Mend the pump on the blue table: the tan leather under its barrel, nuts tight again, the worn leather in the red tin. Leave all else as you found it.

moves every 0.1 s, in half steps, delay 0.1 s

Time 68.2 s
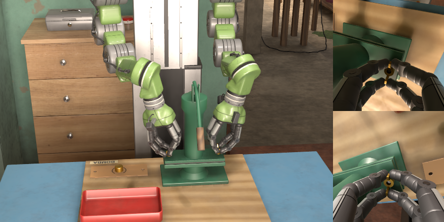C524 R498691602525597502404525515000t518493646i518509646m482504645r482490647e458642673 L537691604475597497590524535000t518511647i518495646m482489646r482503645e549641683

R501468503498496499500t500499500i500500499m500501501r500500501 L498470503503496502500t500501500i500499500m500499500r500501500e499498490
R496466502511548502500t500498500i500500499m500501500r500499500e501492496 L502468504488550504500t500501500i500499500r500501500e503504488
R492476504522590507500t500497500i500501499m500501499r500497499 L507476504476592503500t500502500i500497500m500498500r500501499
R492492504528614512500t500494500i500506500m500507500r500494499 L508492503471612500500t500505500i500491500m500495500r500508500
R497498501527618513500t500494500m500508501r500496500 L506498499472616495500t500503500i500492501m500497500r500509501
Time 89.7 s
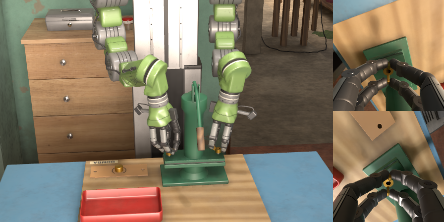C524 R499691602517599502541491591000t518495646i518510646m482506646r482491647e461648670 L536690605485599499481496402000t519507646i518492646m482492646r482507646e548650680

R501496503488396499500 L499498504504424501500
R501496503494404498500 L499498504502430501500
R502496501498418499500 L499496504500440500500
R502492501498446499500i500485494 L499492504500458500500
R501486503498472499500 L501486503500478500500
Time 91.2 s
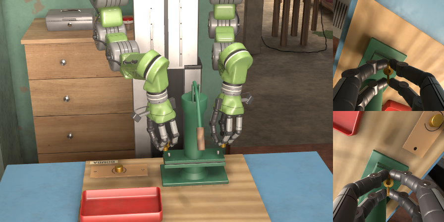C524 R494686599512599508445500584000t519494646i518509646m482506646r482491647e461638665 L542686605488599492553500415000t519507646i518492646m482492647r482507646e548645684

R439562461 L557566505
R469586482m500486493 L525584502
R491586496 L505580503
R498572503 L499566504
R499550504 L498546503
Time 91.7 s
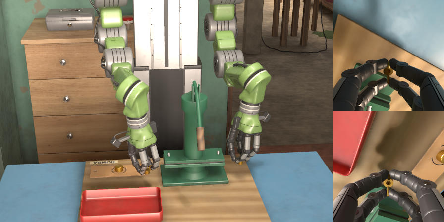C524 R482702590512599509445499584000t519494646i518509646m482506646r482491647e458642660 L554703606488599493553501415000t519507646i518492646m482492647r482507646e551653686

R501534503t500509496i500489495m500490495r500513494 L499530502t500492496i500512494m500513494r500488494
R502516501498500499500t500503499i500496499m500496499r500505499 L499514502t500497499i500504498m500505498r500496498
R501508503t500499500i500501500m500501500r500499500 L499506502t500501500i500499500m500499500r500501500
Rt500499500i500501500m500501500 Li500499500m500499500r500501500
Rt500498500i500502500m500502500r500498500 Lt500502500i500499500m500498500r500502500
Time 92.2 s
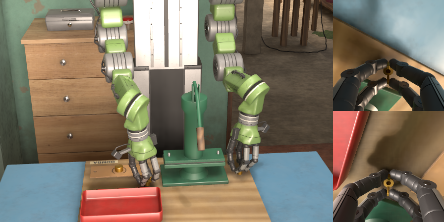C524 R482710590512599508445500584001t519493647i518510646m482507646r482490648e458646660 L554710606488599493553500415001t519508646i518491646m482491647r482508646e550656687

R499500502t500498500i500502500m500502500r500498500 Lt500502500i500498500m500498500r500502500
Rt500493500i500506500m500506500r500495500 Lt500506500i500494500m500494500r500506500
R499498502i500505500r500495499
Ri500503500m500505500r500497499 Li500496500
R499496502 L501496503
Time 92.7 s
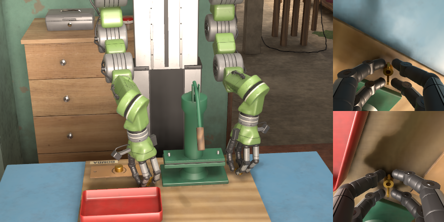C524 R482711590512599508445500584013t519486647i518515646m482513646r482485647e458646660 L554710606488599493553500415013t519514647i518485646m482486647r482514646e550656687

R499490502 L499490502
R499478502500502500500 L499478502t500503500i500497500m500497500r500503500
R501458503500512500500 L499452502496500507500t500509500i500492500m500492499r500508500e503494499
R499444504501528503500 L499426504490502518500t500514500i500487500m500487499r500513500
R497450508502554504500 L494406508480508540500t500517500i500483500m500483500r500517500
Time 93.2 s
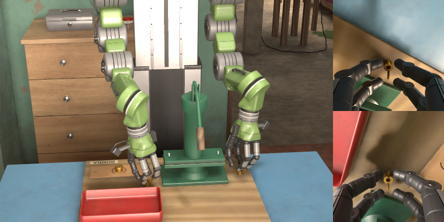C524 R482705590512599507451500587014t519485647i518516646m482515646r482485646e458644661 L554703606485598490553500415024t519520647i518480646m482481646r482519646e551654688

R493466510504576505500 L487398513469514564500t500517500i500482500m500481500r500519500
R493474510504588508500 L474408509465520577500t500516500i500482500m500482500r500518500
R496476509504588508500 L459426504467522581500m500488500
R496476509503590507500 L446444498469524582500
R494476508504590505500 L438454495470526584500
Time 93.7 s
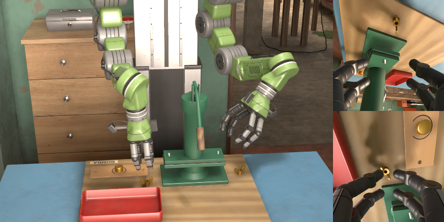C524 R481697592510599502511497599014t519485647i518516646m482515646r482485646e457646664 L547682607437573474540503409068t519543647i518458646m482458646r482542647e554651691

R493476507506590506500 L441464494475524577500
R493476507504588508500 L450470495479520568500
R494476508503588507500 L462480499484516549500
R495476511504588505500 L474486499489510531500
R496478509504580505500 L487492501494504516500
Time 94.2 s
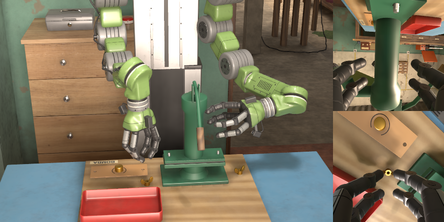C524 R479690593504600499585497553014t519485647i518516646m482515646r482485646e458647667 L532671605403514482519501402073t519544647i518456646m482456647r482544647e558654685

R496480507504568505500e503488495 L493496503e501504496
R497486505502550504500 Le501502498
R497490505501532503500 L499500502
R498496503502516501500
hold
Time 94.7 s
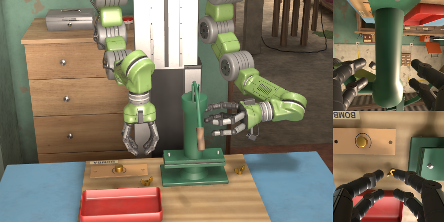C524 R478686594500600499600500509014t519485647i518516646m482515646r482485646e458646666 L531670605402510482518500402073t519544647i518456646m482456647r482544647e558654685

hold
hold
L483500500
L465502498t500497500i500503500m500503500r500497500
L453504495t500495500i500505500m500505500r500495500
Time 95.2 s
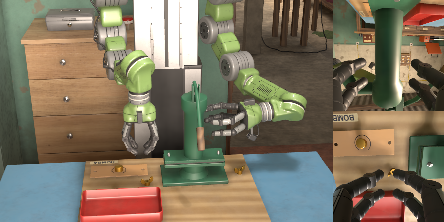C524 R478686594500600500600500507014t519485647i518516646m482515646r482485646e458646666 L530670605402510482518500402073t519544647i518456646m482456647r482544647e557654685

L453504495t500495500i500505500
L462502496t500495500i500505500m500505500r500495500
L475500498t500495500i500505500m500505500r500495500
L487500501t500495500i500505500m500505500r500495500
L496500502t500495500i500505500m500505500r500495500
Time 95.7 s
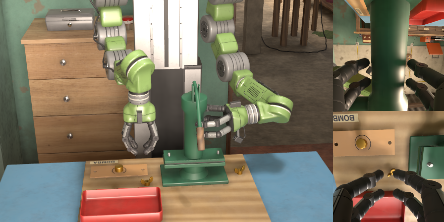C524 R478686594500600500600500507014t519485647i518516646m482515646r482485646e458646666 L520671604402510482518500402060t519537647i518462646m482462647r482538647e554656687

Lt500495500i500505500m500505500r500495500
Lt500499500i500501500m500502500r500498500
Lt500488498i500517497m500517497r500483497
Lt500477493i500532490m500533490r500468490
Lt500470489i500542483m500542483r500458483
Li500541484
Lr500460484
L501494503
L501490503
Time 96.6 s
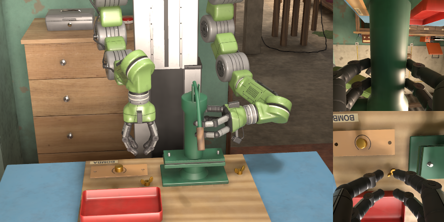C524 R478686594500600500600500507014t519485647i518516646m482515646r482485646e458646666 L519672603402510482518500402051t519533646i518466646m482466646r482533646e554656687

L501480503
L501470503
L499456502
L501448503
L513440506
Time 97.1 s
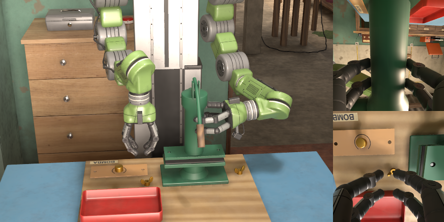C524 R478686594500600500600500507014t519485647i518516646m482515646r482485646e458646666 L519666603402511482518500402051t519533646i518466646m482466646r482533646e554655688

R501498506 L530444506500498500500
R516498508 L563462506499492502500
R535498509 L593482509499488502500
R560498514e511502495 L609492513499488502500e529486493
R579498519 L612492513497488501500e533484486
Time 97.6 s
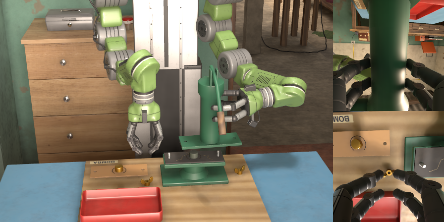C524 R483686595500600500600500507015t519485647i518516646m482515646r482485646e460646666 L534659605403511476524501403051t519532646i518466646m482466646r482533646e557653688

R586496522 L611494514497488501500e536486486
R585498524 L606492514497488501500e542488485
R584496523498498499500 L596492512499488502500e542486485
R582498521 L580492510499490502500e539486485
R575500521 L557492509498492499500e529486488
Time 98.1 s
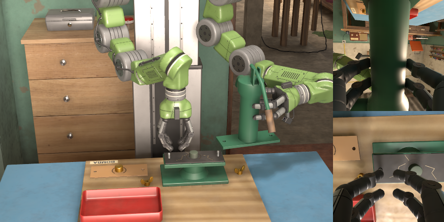C524 R506686600499600500600501508015t519485647i518516646m482515646r482485646e468646665 L562660607407510466534501406051t519533646i518466646m482466646r482533646e566649685

R563502518 L534490506
R537506513 L514490505
R514512507 L501490503499500502500
R501510506
R498502503
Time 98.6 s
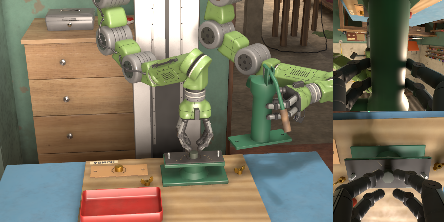C524 R518688603499600500600501508015t519485647i518516646m482515646r482485646e474647664 L569660608408511463537501407051t519532646i518466646m482466646r482533646e570647684

hold
L499492504
L499492504497500501500
hold
R495496504
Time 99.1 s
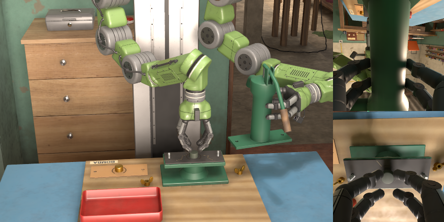C524 R518689603500600500600500508015t519485647i518516646m482515646r482485646e474647664 L569660608407510463537501407051t519532646i518466646m482466646r482533646e570647684

R492496504
hold
hold
hold
R498506503
R498516503t500503500i500498500m500498500r500503500
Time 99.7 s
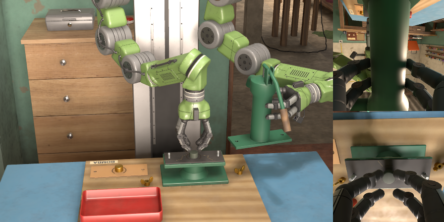C524 R518689603500600500600500508015t519485647i518516646m482515646r482485646e474648664 L569660608407510463537501407051t519532646i518466646m482466646r482533646e570647684

R498524503t500505500i500495500m500496500r500505500
R498526503t500505500
R497520505t500505500i500495500m500496500r500505500
R497512505t500505500i500495500m500496500r500505500
Rt500505500i500495500m500496500r500505500
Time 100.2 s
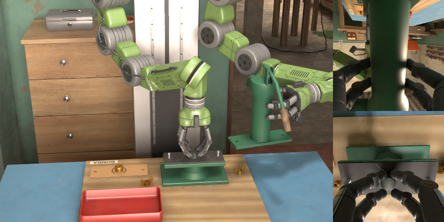C524 R518694603500600500600500508005t519490647i518511646m482511646r482489647e474650665 L569660608407510463537501407051t519532646i518466646m482466646r482533646e570647684

Rt500504500i500495500m500496500r500505500
Ri500496500m500495500
Rt500505498i500493497m500494498r500507497
Rt500515493i500480490m500481491r500519490
Rt500521488i500472483m500473484r500528483
Rt500517491i500476487m500478487r500523487
R496492502i500477487m500479488
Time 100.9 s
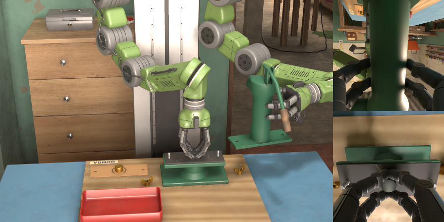C524 R518695603500600500600500508000t519496647i518507647m482506646r482495646e474651665 L569660608407510463537501407051t519532646i518466646m482466646r482533646e570647684

R496486502i500475486m500478487r500523487
R498478503t499517491m500477487r500524486
R497470505t499517490i500474485m500477486
R497462505m500476486r500525485
R493456500t500520488i500471482m500473483r500528482
